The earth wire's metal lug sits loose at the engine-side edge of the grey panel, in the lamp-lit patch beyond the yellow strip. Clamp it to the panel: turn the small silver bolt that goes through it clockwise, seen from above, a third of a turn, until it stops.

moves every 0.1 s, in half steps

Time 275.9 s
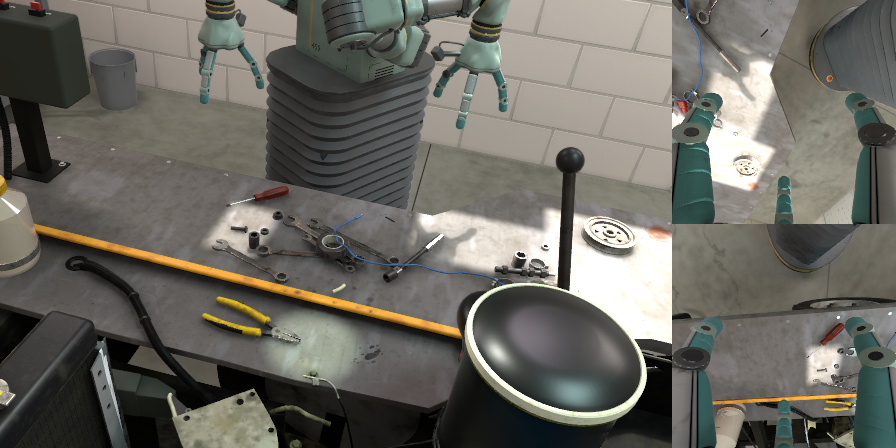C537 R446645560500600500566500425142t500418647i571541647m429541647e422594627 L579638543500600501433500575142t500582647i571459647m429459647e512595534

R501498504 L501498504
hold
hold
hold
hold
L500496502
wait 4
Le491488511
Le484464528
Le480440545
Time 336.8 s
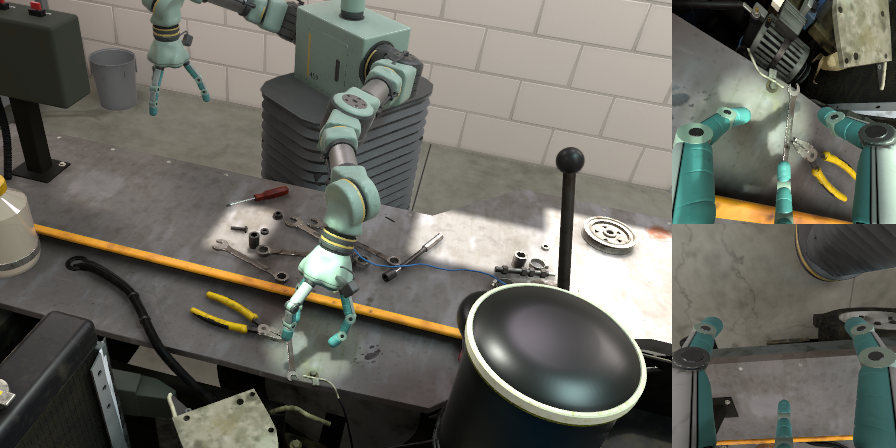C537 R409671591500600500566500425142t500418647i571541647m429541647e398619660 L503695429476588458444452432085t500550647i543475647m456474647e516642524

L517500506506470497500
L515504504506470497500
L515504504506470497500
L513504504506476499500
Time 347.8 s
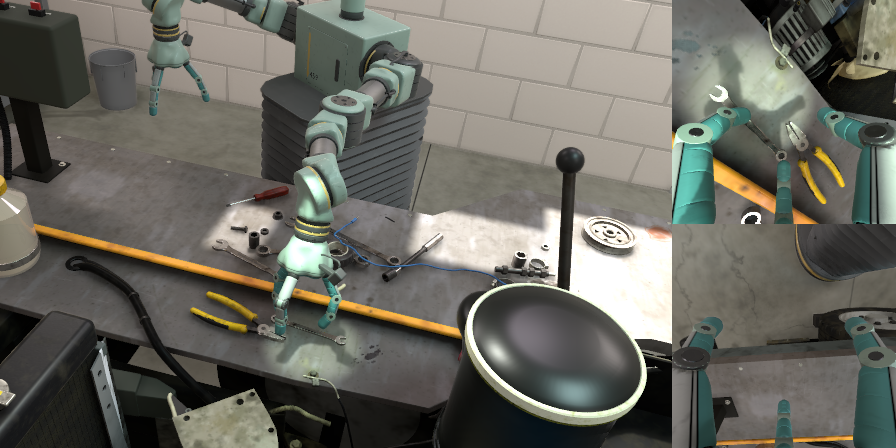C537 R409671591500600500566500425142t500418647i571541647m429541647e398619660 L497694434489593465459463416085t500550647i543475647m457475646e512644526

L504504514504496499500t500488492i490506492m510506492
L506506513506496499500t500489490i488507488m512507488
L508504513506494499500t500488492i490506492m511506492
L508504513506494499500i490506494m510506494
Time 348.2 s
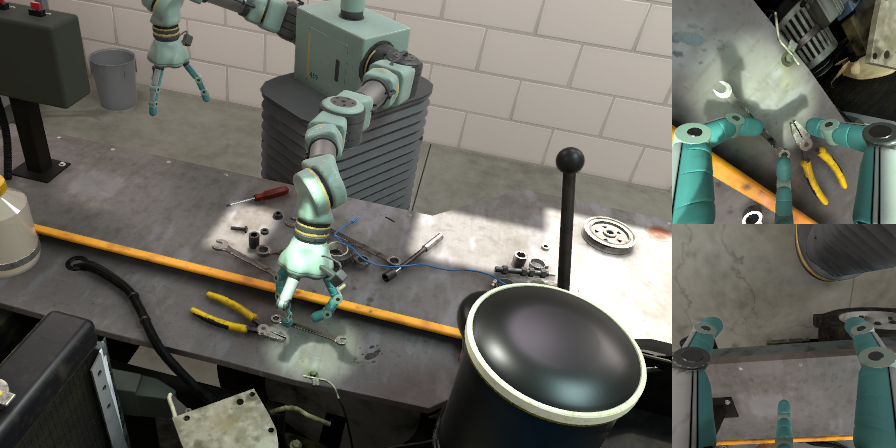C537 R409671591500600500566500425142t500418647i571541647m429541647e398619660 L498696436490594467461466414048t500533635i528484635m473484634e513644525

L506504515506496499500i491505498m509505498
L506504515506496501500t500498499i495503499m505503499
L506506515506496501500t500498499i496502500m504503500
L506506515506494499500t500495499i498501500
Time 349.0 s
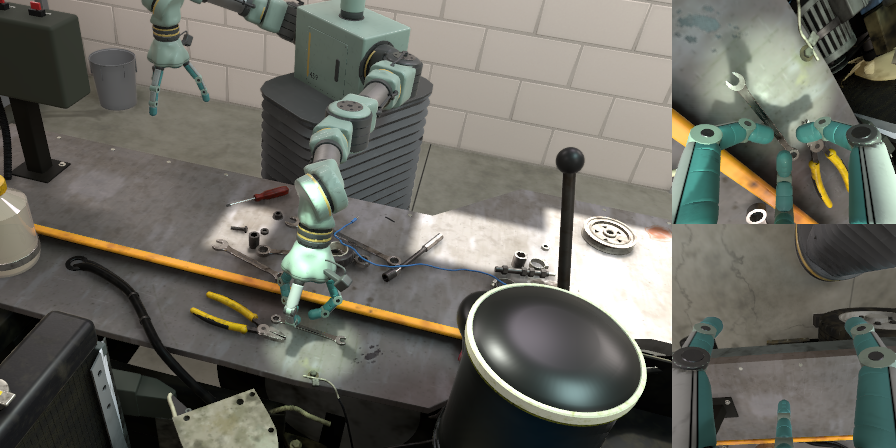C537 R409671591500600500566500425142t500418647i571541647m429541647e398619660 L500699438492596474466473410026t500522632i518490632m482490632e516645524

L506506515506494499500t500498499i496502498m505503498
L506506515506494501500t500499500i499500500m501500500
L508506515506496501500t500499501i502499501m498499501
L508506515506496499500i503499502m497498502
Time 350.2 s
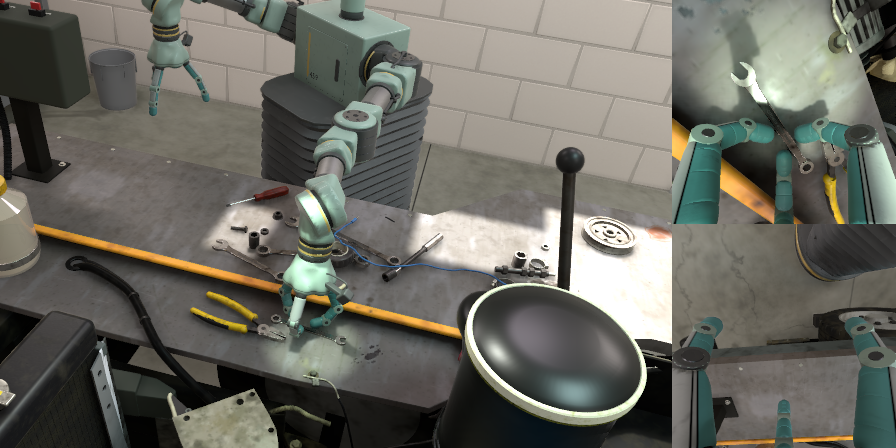C537 R409671591500600500566500425142t500418647i571541647m429541647e398619661 L501707440493597479470478407026t500521633i518490632m482490632e520650522

hold
Li500499500
hold
R500498502
Lt500495500i496502500m504502500
L503500508
Lt500495500
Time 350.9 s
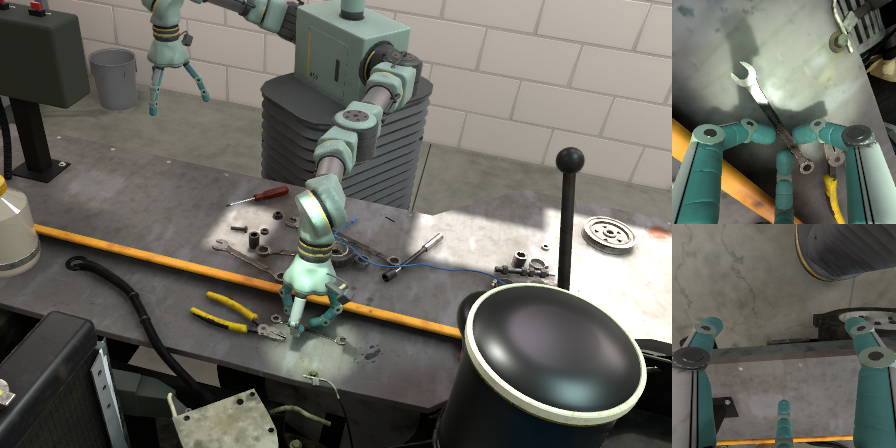C537 R409671591500600500566500425142t500418647i571541647m429541647e398619660 L501707441493598479470478407019t500517633i516491632m485491632e520650522

Lt500496500i496502501m504502501
Lt500496500
Lt500496500i496502501m504502501
Lt500501499i496502500m504502500
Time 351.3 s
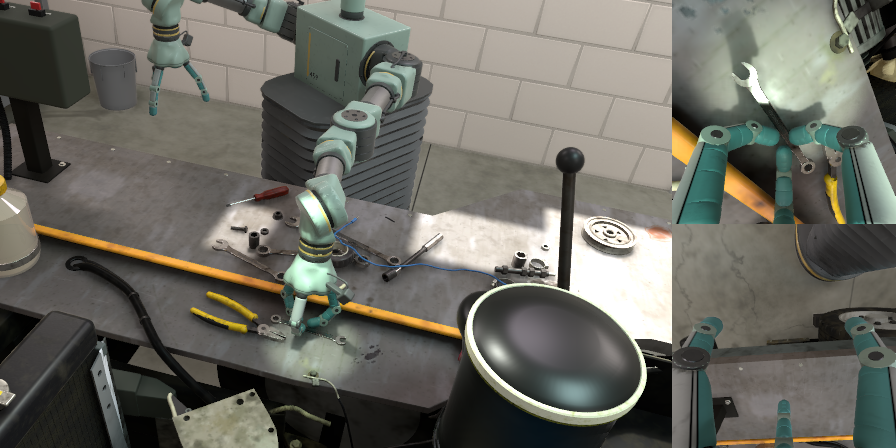C537 R409671591500600500566500425142t500418647i571541647m429541647e398619660 L501707441493597479470478407012t500515634i512493633m488493633e519650523

Lt500501499i496503500m504503500
Li496503500m504503500
Li496503500m502501500
Li496502500m499499500
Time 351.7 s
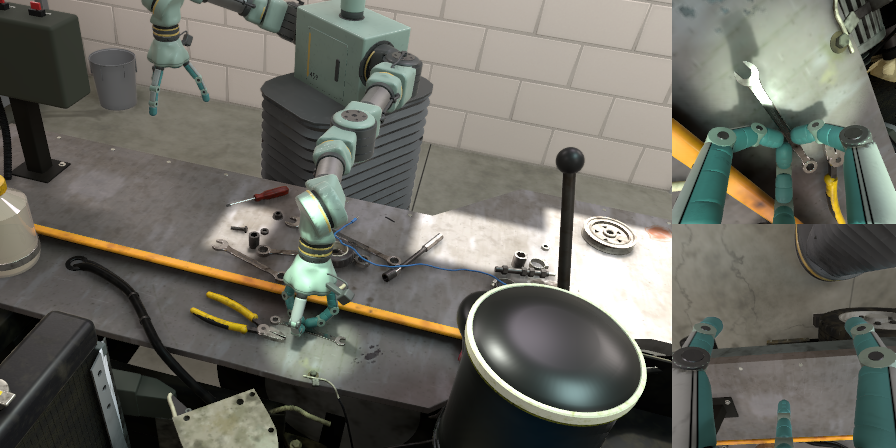C537 R409671591500600500566500425142t500418647i571541647m429541647e398619660 L501707441493598479470478407007t500517634i508495633m492495633e519650523

Li496503500m498499500
Lt500496498i498501499m502502499
Lt500494497i497503497m506503497
Lt500492495i495504494m509505495
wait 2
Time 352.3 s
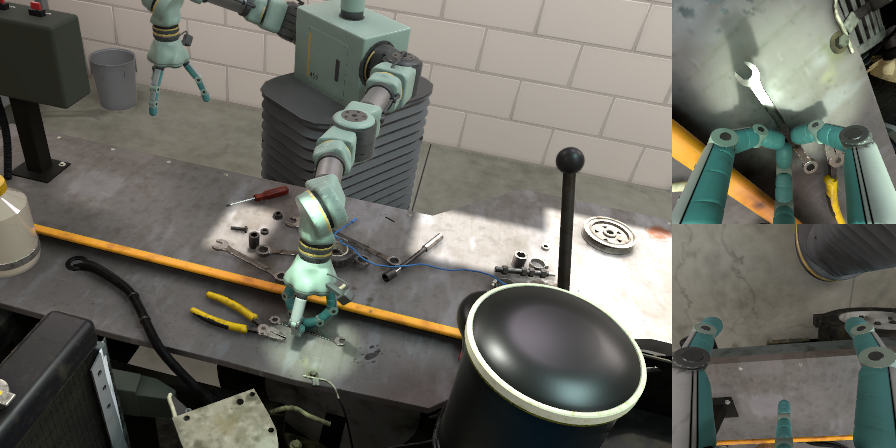C537 R409671591500600500566500425142t500418647i571541647m429541647e398619660 L501707440493597479470478407006t500517634i506496632m492496632e519650523

Lm507504495
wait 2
L501494508
L501492508
L501488508
L501484508
hold
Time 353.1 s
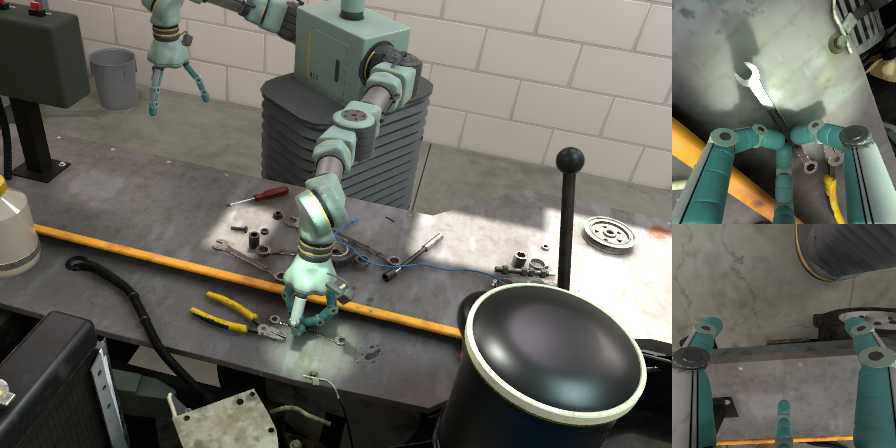C537 R409671591500600500566500425142t500418647i571541647m429541647e398619660 L501706440493598479470478407006t500517634i506495632m492496632e519649523

hold
hold
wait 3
L503496504496508497500
L502496500491514491500
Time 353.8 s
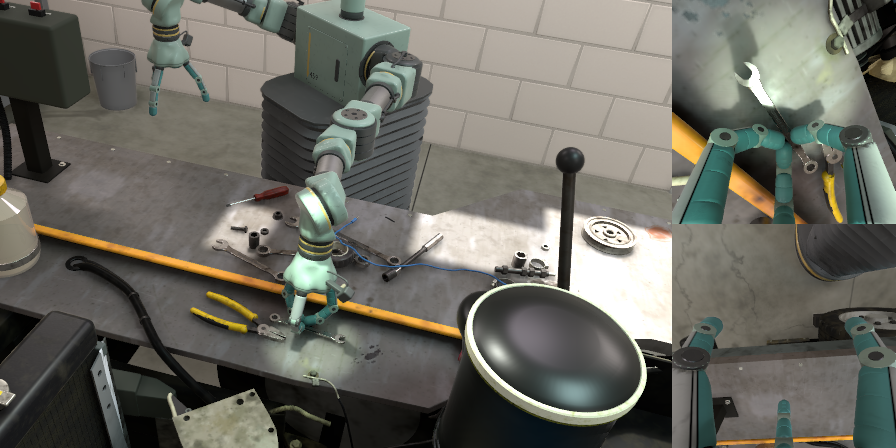C537 R409671591500600500566500425142t500418647i571541647m429541647e398619660 L501705440493597478469477408006t500517634i506495632m492496632e519649523

L500496498486522486500
L498496498484526484500
L497496496483530482500
L497496494483530480500
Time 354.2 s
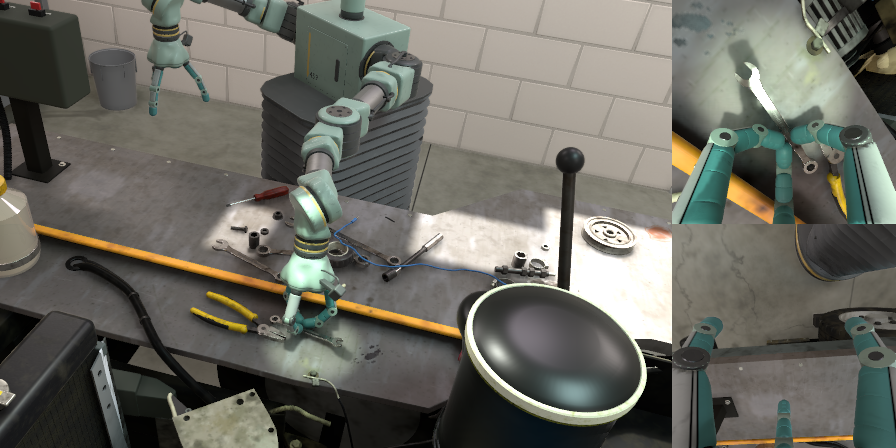C537 R409671591500600500566500425142t500418647i571541647m429541647e398619660 L500705439498596471455473415006t500517634i506495632m492496632e511650526

L497496494485530478500
L497496494487530478500
L495496495487528478500
L495496495489526479500
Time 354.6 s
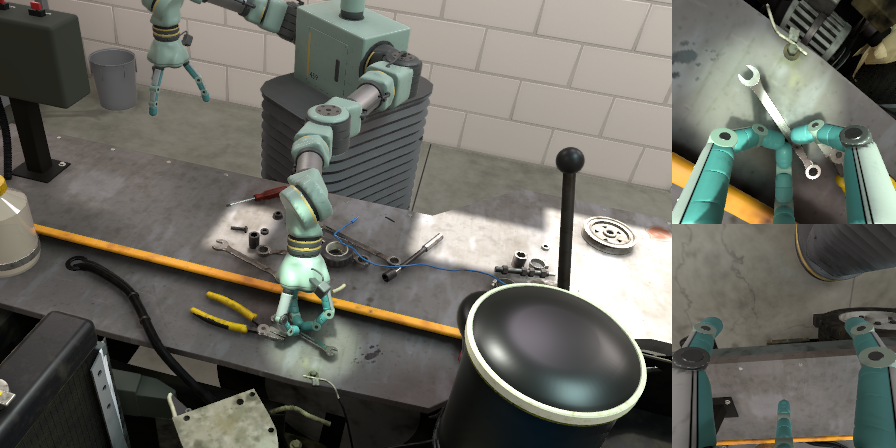C537 R409671591500600500566500425142t500418647i571541647m429541647e398619660 L500705437504593464438474426006t500517634i506496632m493496632e506651528

L495496495489524479500
L496496497491522481500
L496496499492520483500
L498496498492516487500
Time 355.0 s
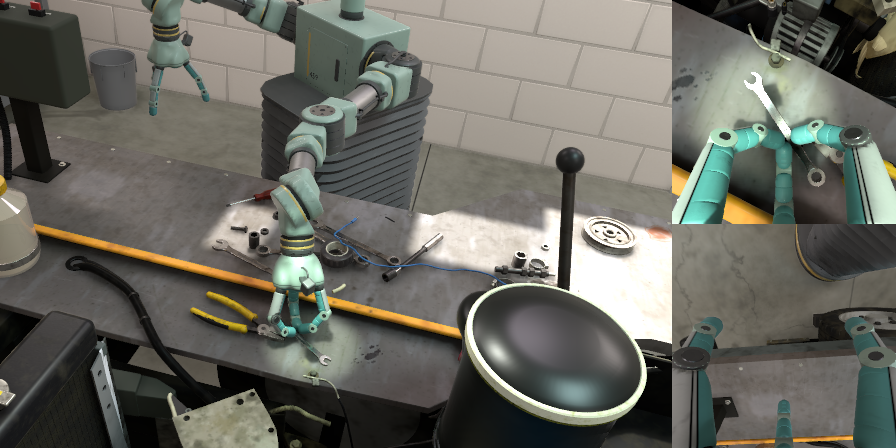C537 R409671591500600500566500425142t500418647i571541647m429541647e398619660 L499705435509590458426478437006t500517634i507496632m493496632e503652530

L498498500495510491500
hold
hold
hold
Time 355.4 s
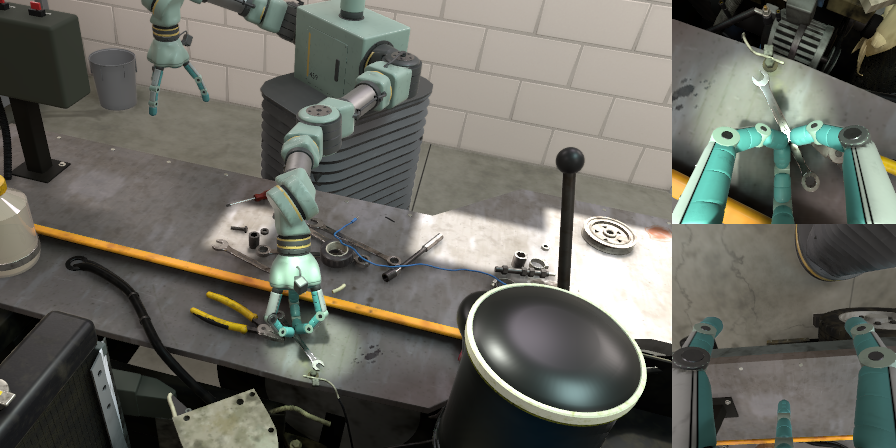C537 R409671591500600500566500425142t500418647i571541647m429541647e398619660 L499705434511589456422480441003t500515633i506499630m495494631e502653531

L501496506498502498500
L499494506497504496500
L495492509497510496500t500496498i494500498m505505497
L493490511497516496500
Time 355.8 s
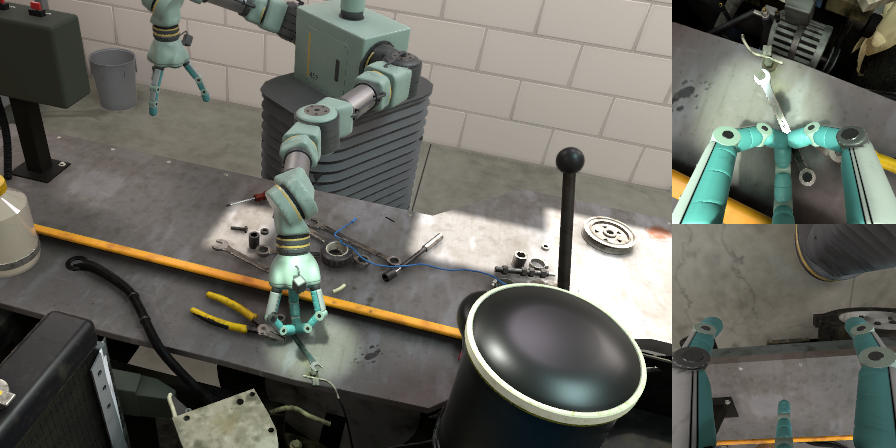C537 R409671591500600500566500425142t500418647i571541647m429541647e398619660 L498705435511589455421481442000t500512631i506500630m495496631e501653532

L491492511496522497500e474492516
L493492511496526497500t500496498m506505496
L493496505497528496500t500496501i498498502m502502501
L496496501497526496500
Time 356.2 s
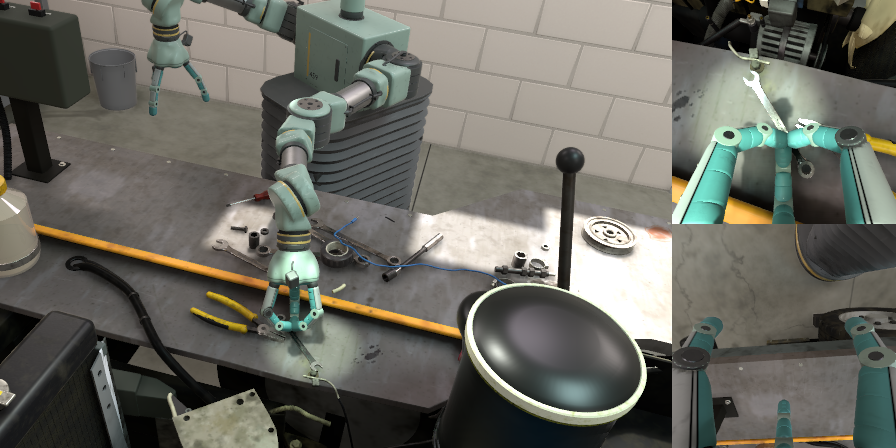C537 R409671591500600500566500425142t500418647i571541647m429541647e398618660 L497704436507588452414481452000t500511631i506500631m495496632e496651535

L499498496500522498500t500496501
L503496494500518500500t500494500
L503496496500512500500t500498498i497500498m503502497
Lt500497497i495502497m506504496
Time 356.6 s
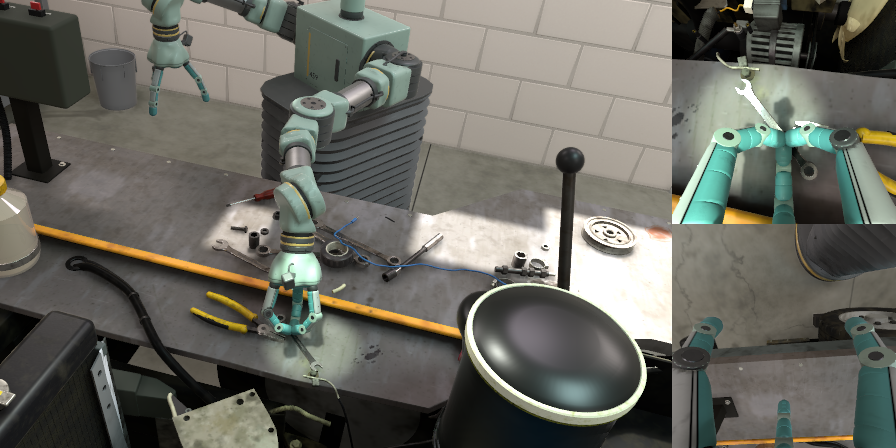C537 R409671591500600500566500425142t500418647i571541647m429541647e398619660 L496704434502588452408482464000t500509634i506497634m494496634e498650534

Lt500497497m505504496
hold
hold
L501492506503494504500t500499498i499500498m502501497
L499488508505488505500t500506499i506496499m494497498
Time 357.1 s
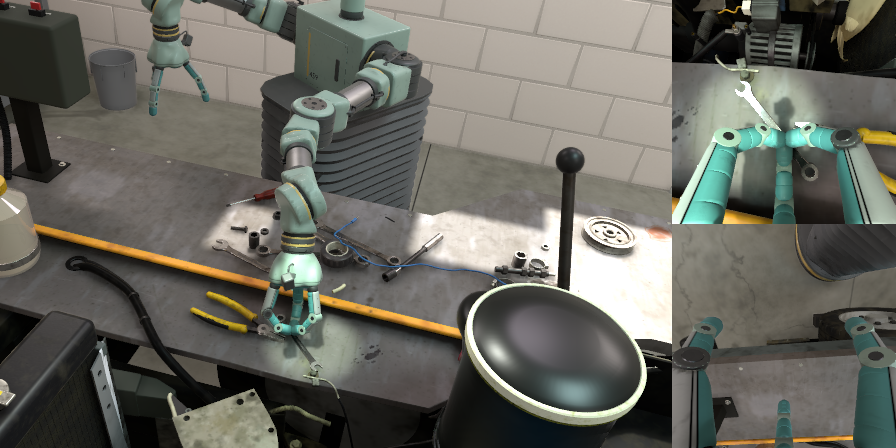C537 R409671591500600500566500425142t500418647i571541647m429541647e398619660 L496704434501588452408482465000t500509634i506498633m494497634e498650533

L496484513508478511500t500511499i513492500m488493499
L492484517510470515500t500511500m488493500
L490488519513466519500t500507500
L491492521515464518500i504497500m493496501
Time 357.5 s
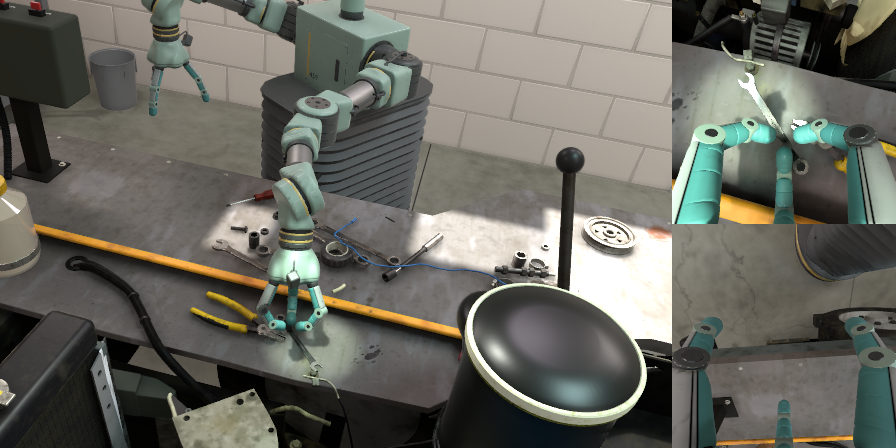C537 R409671591500600500566500425142t500418647i571541647m429541647e398618660 L496702435502590456414479453020t500520633i517491633m486493632e500649532

L491494523515464518500m494496501
L491494521513462519500i500499500
L490494519513462520500m499499500
L490494519513462520500m501500500
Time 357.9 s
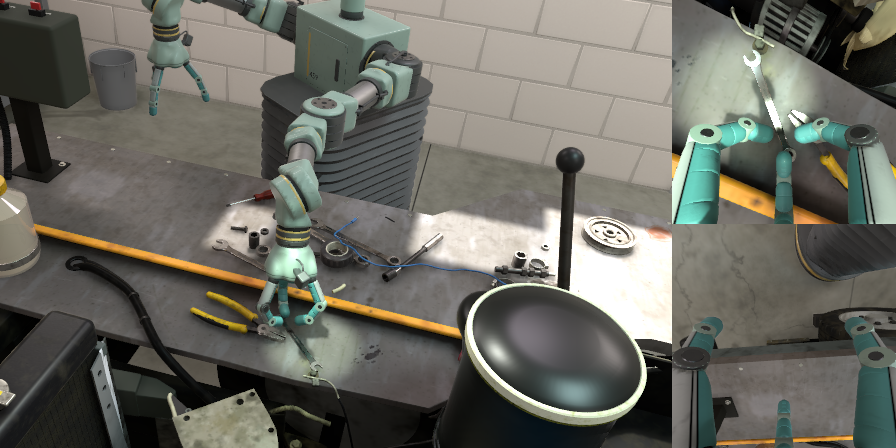C537 R409671591500600500566500425142t500418647i571541647m429541647e398618661 L493702439500593464431474432028t500521633i519489633m480488633e504648530

L491496521515464518500m502501500
L493496521515464518500
L493498521515464518500
L493500521513464520500
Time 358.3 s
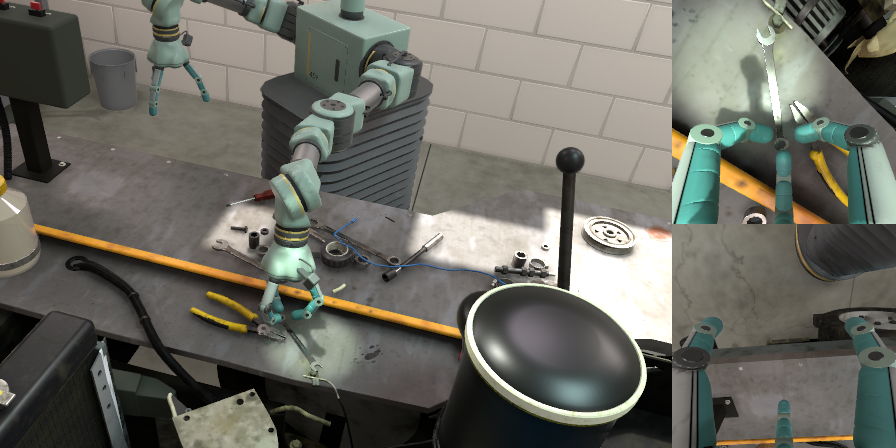C537 R409671591500600500566500425142t500418647i571541647m429541647e398618660 L492702441497596472450474418027t500521633i519489633m482489633e509647527

L493504521513468519500
L494506519510474515500
L498506514507482509500
hold
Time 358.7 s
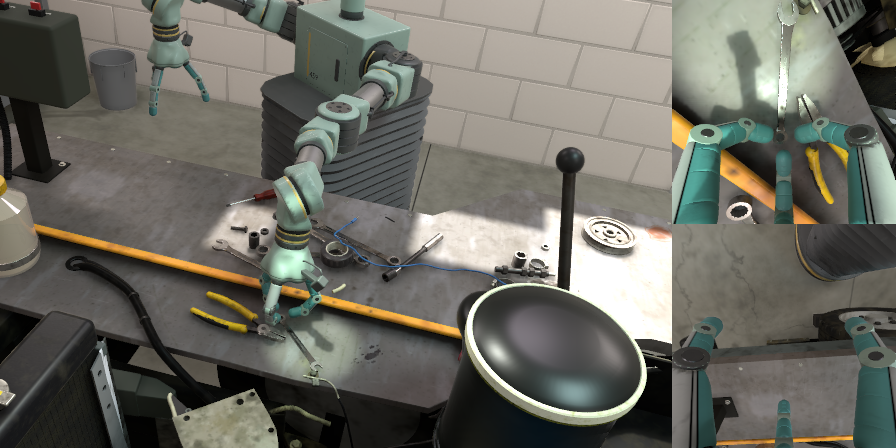C537 R409671591500600500566500425142t500418647i571541647m429541647e398619660 L490703443492597477466476409026t500521633i518489633m482489633e511648526

hold
hold
hold
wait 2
L503496510
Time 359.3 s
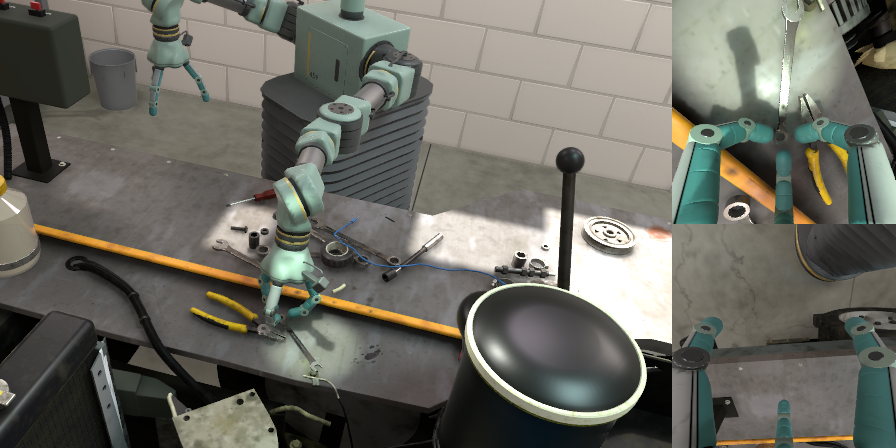C537 R409671591500600500566500425142t500418647i571541647m429541647e398619660 L490704443492597478468476408026t500521633i518489633m482489633e512648526

hold
hold
hold
hold
L503502508
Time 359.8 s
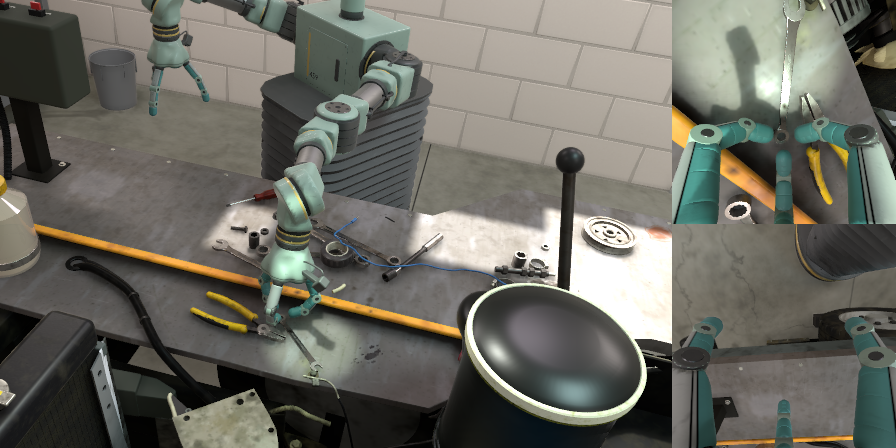C537 R409671591500600500566500425142t500418647i571541647m429541647e398618660 L490704444492597477468476408026t500521633i518489633m482489633e510648526

L501510508
L501514508
L501512508
hold
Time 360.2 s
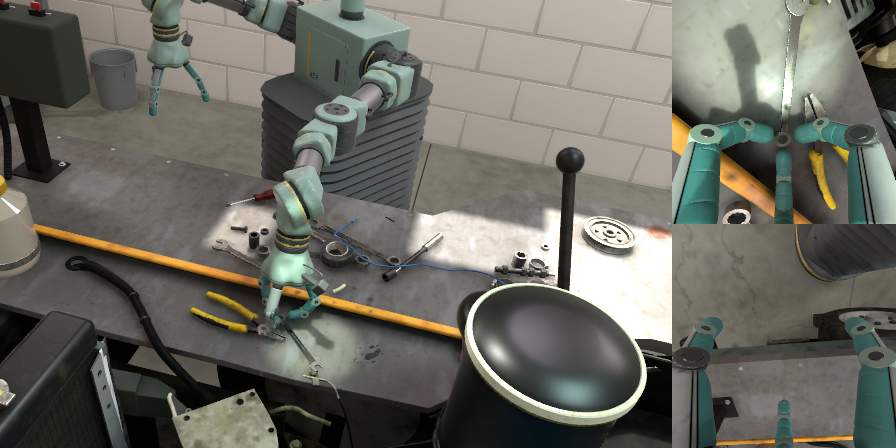C537 R409671591500600500566500425142t500418647i571541647m429541647e398619660 L490706444492597478468476408026t500521633i518489633m482489633e510649527

hold
hold
Lt500496500i496502500m504501500
Lt500495500m505502500
L503498506i495503500
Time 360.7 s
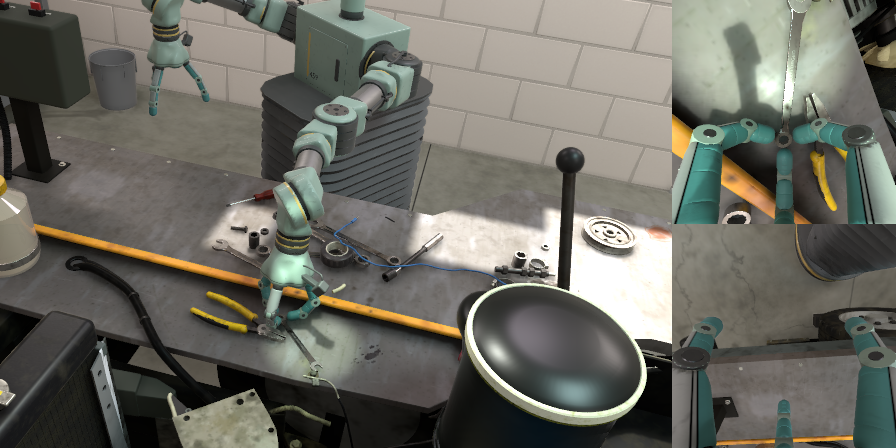C537 R409671591500600500566500425142t500418647i571541647m429541647e398619660 L490706444492597478468476408021t500518633i516491633m484492633e510649527

Lt500496500i496503500m505502500
Lt500496500i496503500m505502500
Lt500499500i498501500m505502500
Lt500497497i495503496m504503496
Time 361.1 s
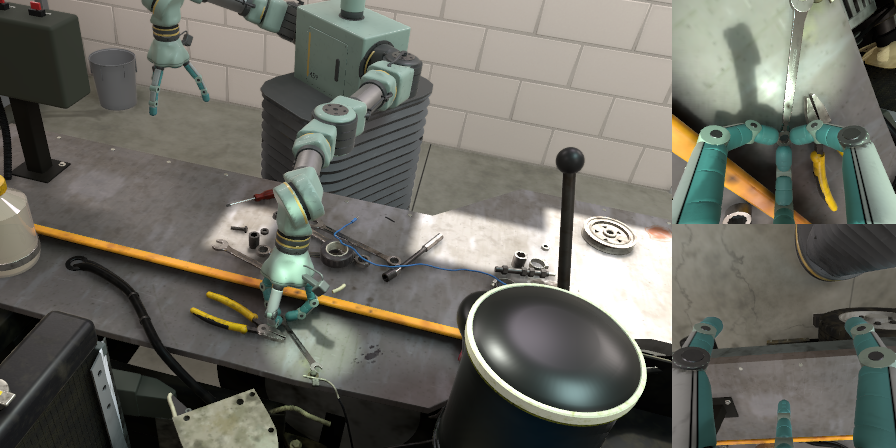C537 R409671591500600500566500425142t500418647i571541647m429541647e398619660 L490706444492597478468476408014t500516634i514492633m488493634e509649527

Lt500494494i490506492m509505492
Lt500490492i486508489m512507489
hold
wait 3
L501496506
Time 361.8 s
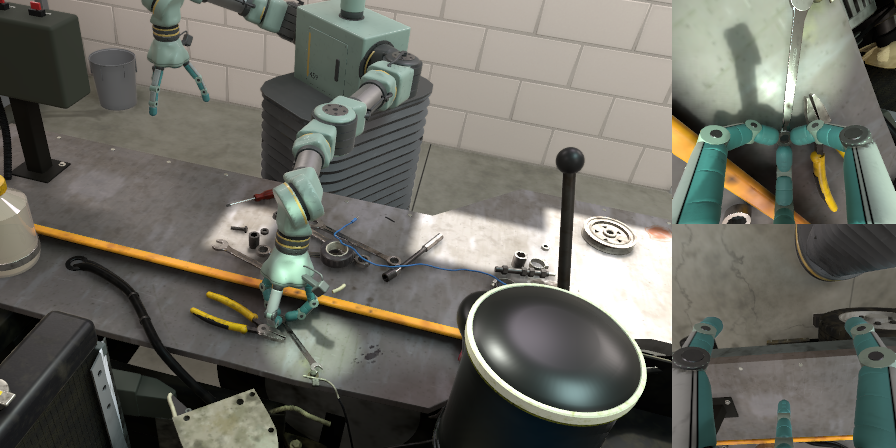C537 R409671591500600500566500425142t500418647i571541647m429541647e398619660 L490707444492597477468476408014t500516633i513493633m488493632e509649527

hold
hold
hold
L501496506496500499500
L501496506494500497500
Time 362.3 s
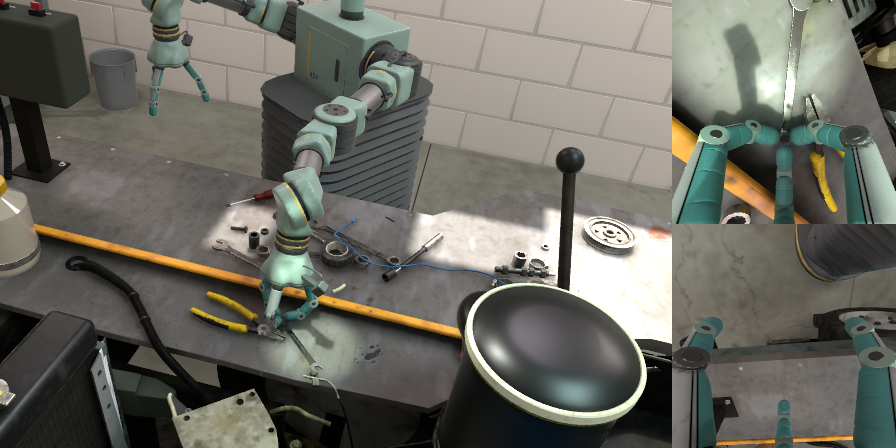C537 R409671591500600500566500425142t500418647i571541647m429541647e398619660 L490707444492597477468476408014t500516633i513493633m488493632e509649527

L499496508491500495500
L499494508491500495500
hold
L501496506
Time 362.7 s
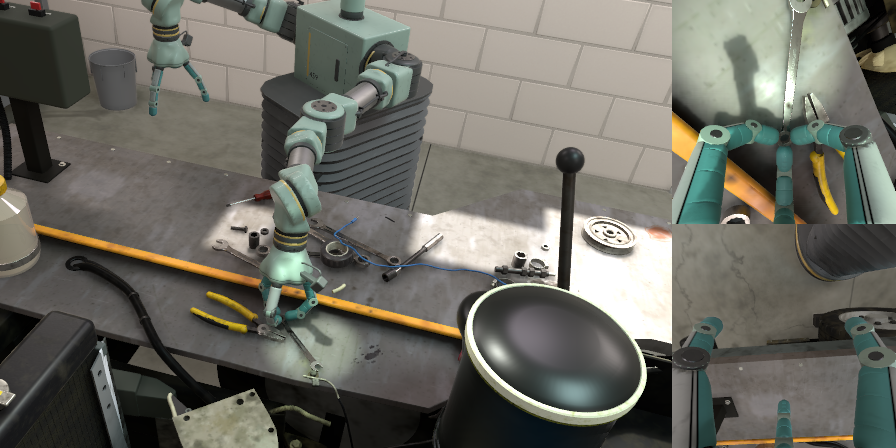C537 R409671591500600500566500425142t500418647i571541647m429541647e398618660 L490706444495596473468473409014t500516633i513493633m488494632e503649530

hold
hold
L495496507
L491496509498498498500
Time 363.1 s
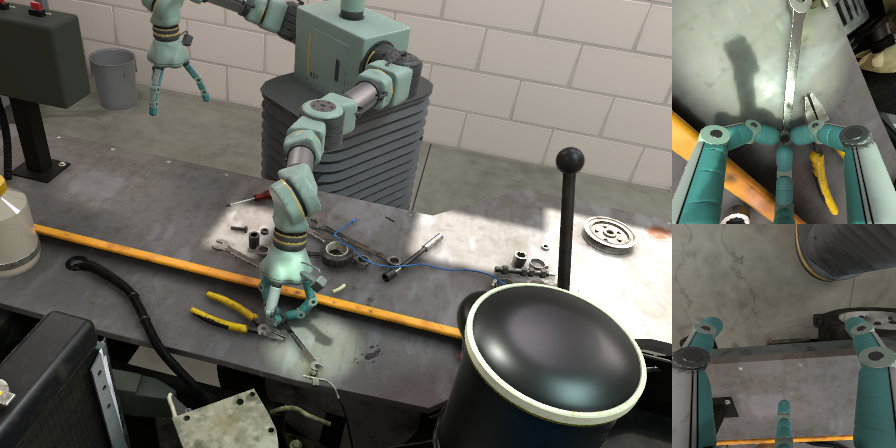C537 R409671591500600500566500425142t500418647i571541647m429541647e398618660 L490706444495596473468473409014t500516633i513493633m488494632e503649530

L485496510
L485498510498502498500
L489498508500506500500
L493498507500508500500m511507492
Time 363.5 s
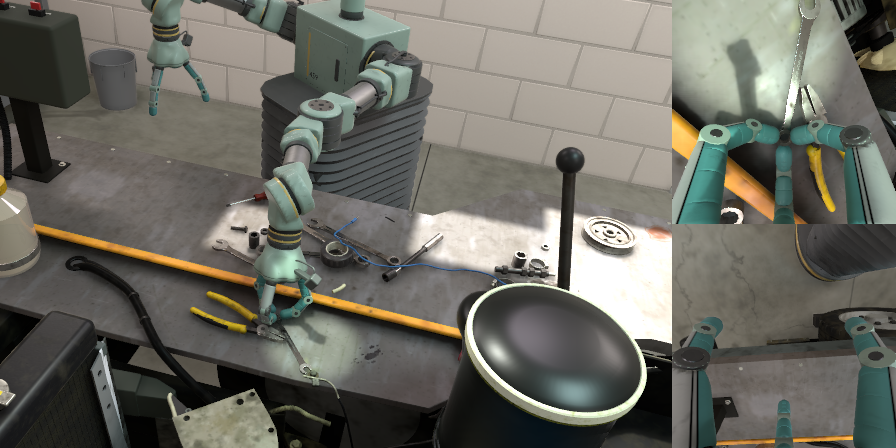C537 R409671591500600500566500425142t500418647i571541647m429541647e398618660 L488706445495596473467473410014t500516633i514494633m489494632e502649531

L497498504500510500500
L501498504498512498500
L504498503498512498500
L508498503498510498500
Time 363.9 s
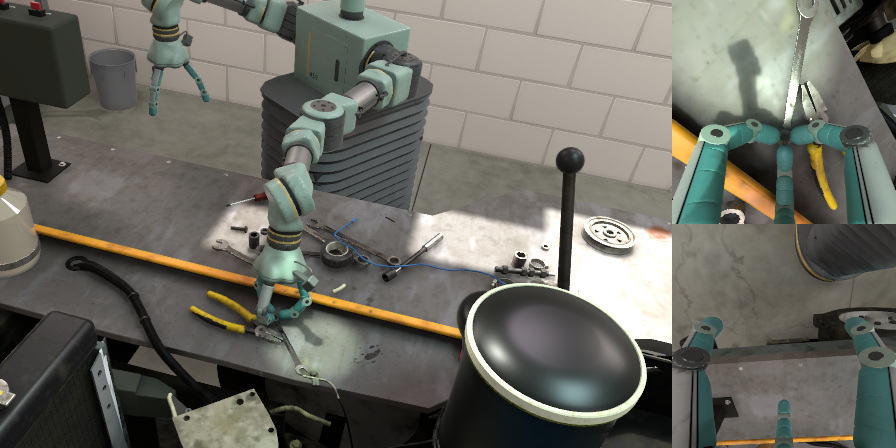C537 R409671591500600500566500425142t500418647i571541647m429541647e398618661 L487706444494596474462473411014t500517633i514494633m488495632e503649530

L508498503498508500500
Lt500489492m511504493
hold
hold
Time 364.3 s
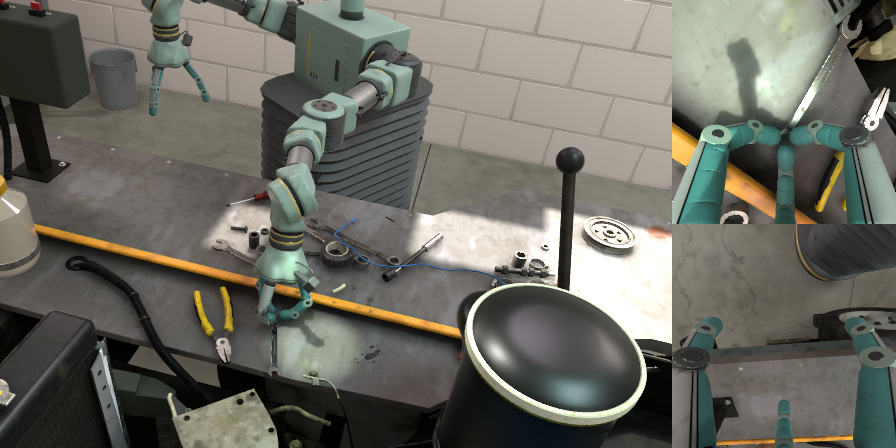C537 R409671591500600500566500425142t500418647i571541647m429541647e398618661 L488706444493596474460473412012t500516633i513494632m489496631e504649530

hold
L503498506500498498500
L501498506500492498500
L499498504500488500500
L497498504498482502500
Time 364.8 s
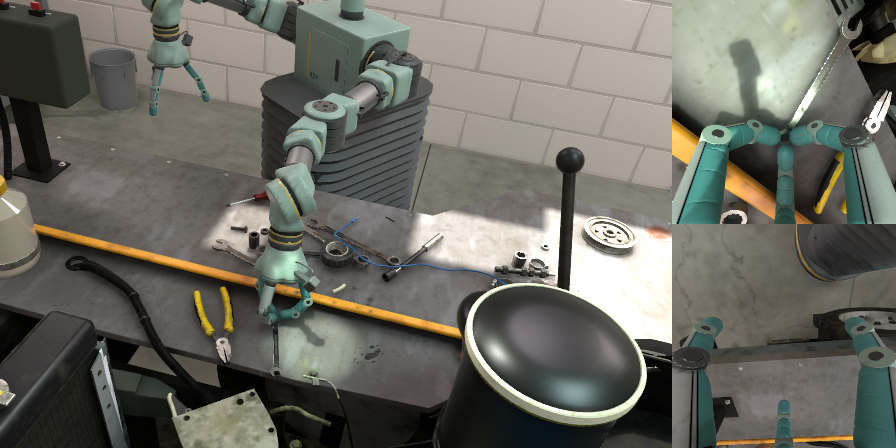C537 R409671591500600500566500425142t500418647i571541647m429541647e398618660 L488706444494596474463474411012t500516633i513494632m489496631e504649530

L496496503499478504500
L496496503497476504500
L496496503497474506500
L499496504497472506500
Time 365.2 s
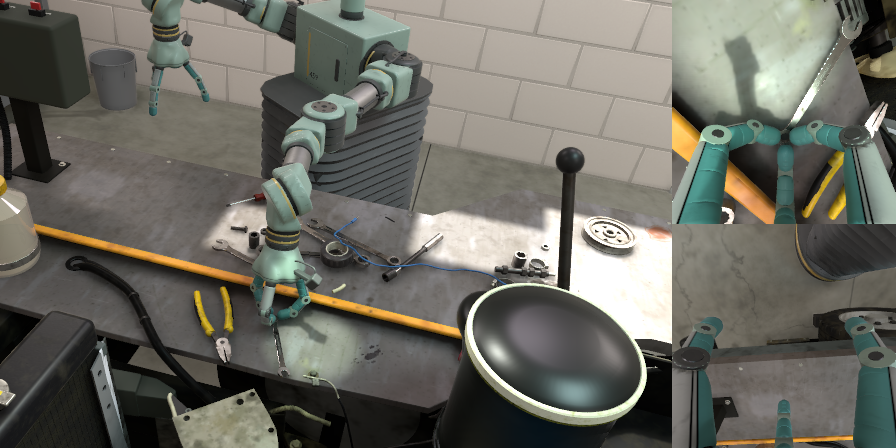C537 R409671591500600500566500425142t500418647i571541647m429541647e398619660 L487706444495596472474472407012t500516633i513494632m489496631e504650530

L499496504499470506500m510503494
L499496504499470506500
L498498502497472504500
L499498504497472504500
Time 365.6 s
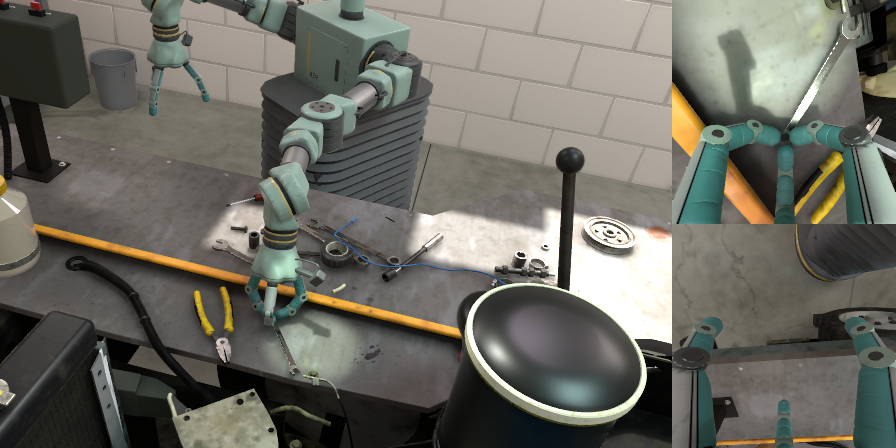C537 R409671591500600500566500425142t500418647i571541647m429541647e398619660 L486706444497596471491471405012t500515633i513494632m489495631e503650530

L499498504497476504500
L501498504499480504500
L501498504498484502500
L501498506498486502500
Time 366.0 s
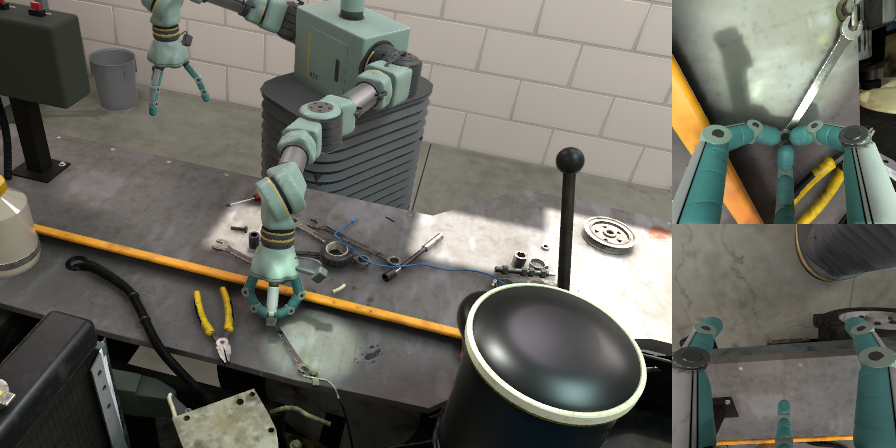C537 R409671591500600500566500425142t500418647i571541647m429541647e398618660 L486706443499595469505469405012t500516633i513494632m489496631e503650530

hold
Lm510502495
hold
hold
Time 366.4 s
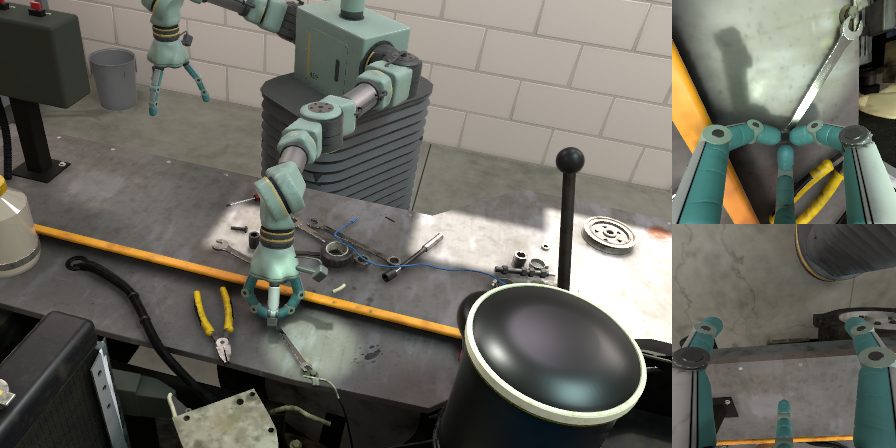C537 R409671591500600500566500425142t500418647i571541647m429541647e398618660 L486706443500595469508469405012t500516633i513495632m489495632e503650530

L503498506500498498500
L507496505501500494500
L513496504
L516496502499502494500
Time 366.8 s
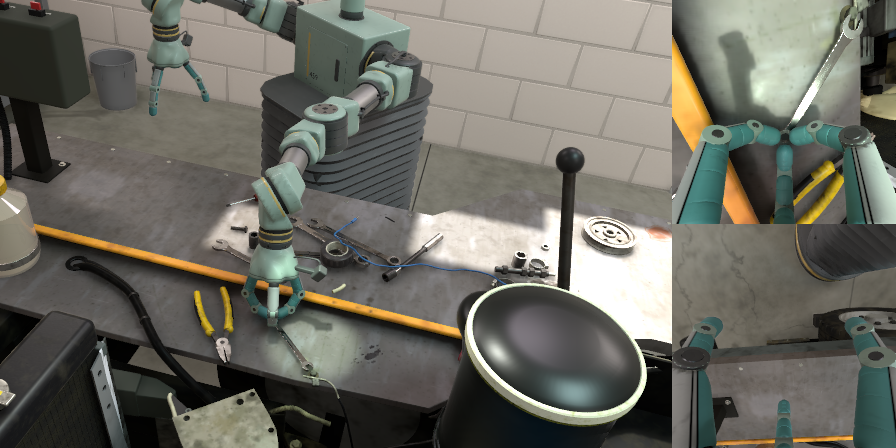C537 R409671591500600500566500425142t500418647i571541647m429541647e398618661 L487706443502595470507470405012t500515633i513494632m489494632e506650529

L516496502
L514498502
hold
hold
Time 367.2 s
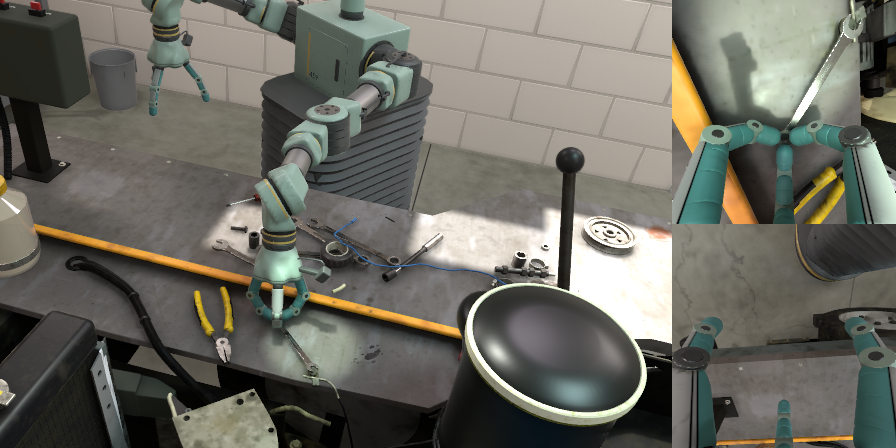C537 R409671591500600500566500425142t500418647i571541647m429541647e398618660 L489706442503595470506470405012t500515633i513494632m489494632e506651528

hold
hold
L503496506500504502500
L504496503501504504500
L504496503501504506500t500490491i487507489m509503495
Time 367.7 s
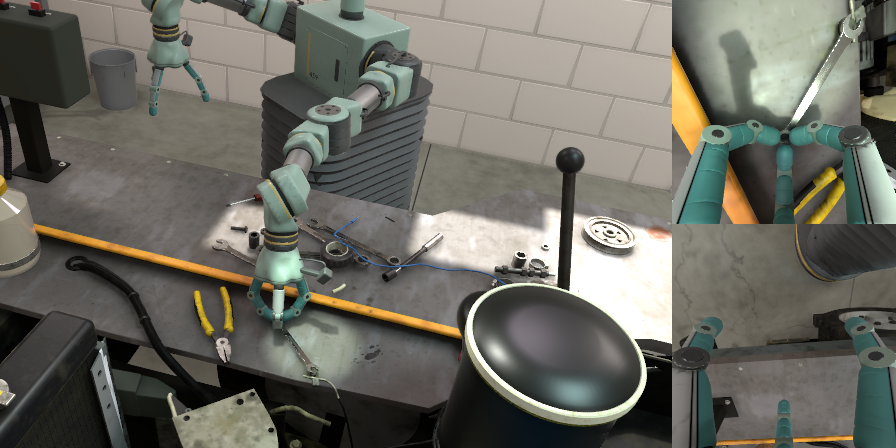C537 R409671591500600500566500425142t500418647i571541647m429541647e398618660 L489706442502595470505470405012t500515633i513494632m489494632e507651528

L504496503501502508500
L503496504
L503496504499500506500
L503496504499502506500
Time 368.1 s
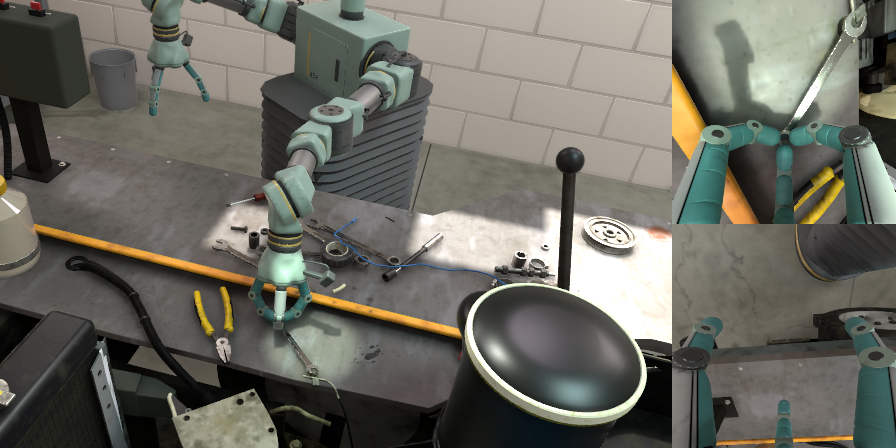C537 R409671591500600500566500425142t500418647i571541647m429541647e398619660 L489706441498596471505471404012t500515632i513494632m489494632e508650527

hold
L503496506501500504500
hold
hold
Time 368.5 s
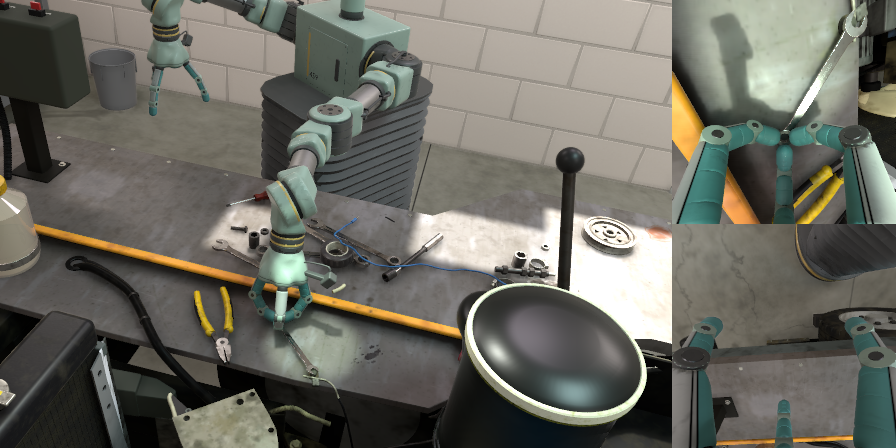C537 R409671591500600500566500425142t500418647i571541647m429541647e398619660 L489706441496596471506471404012t500515632i513494632m489494632e507650528

hold
L501496510501502496500
L504496514503502494500
L504496514503502496500
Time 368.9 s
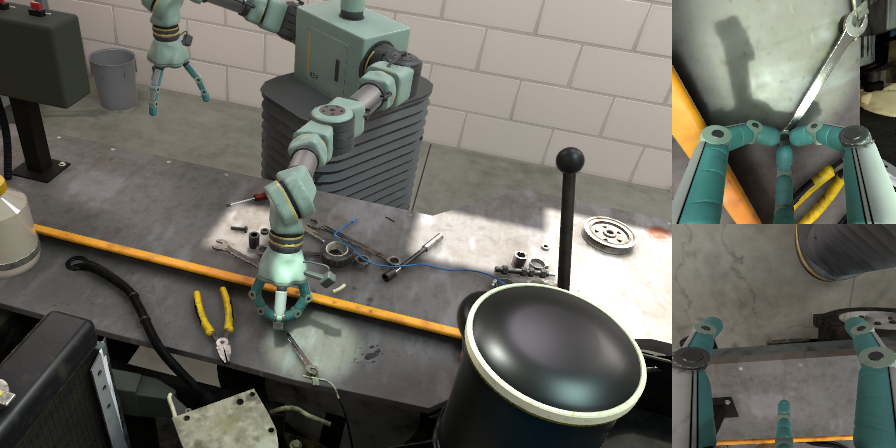C537 R409671591500600500566500425142t500418647i571541647m429541647e398618660 L489706442498596472505472404012t500515632i513494632m489494632e509650527

L504496512504502501500
hold
L501496506501500504500
L501496506499500504500
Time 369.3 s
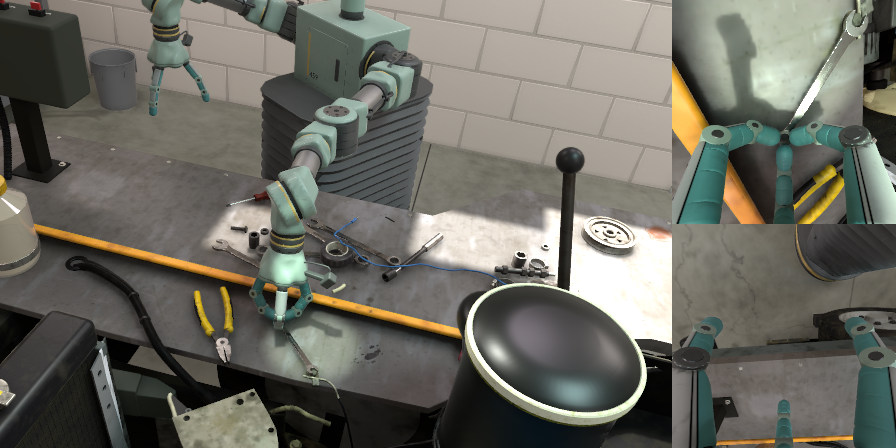C537 R409671591500600500566500425142t500418647i571541647m429541647e398618660 L490706442496596474504474404012t500515632i513494632m489494632e511650526

L501496506499500506500
L501496506501500504500
L503496506
hold
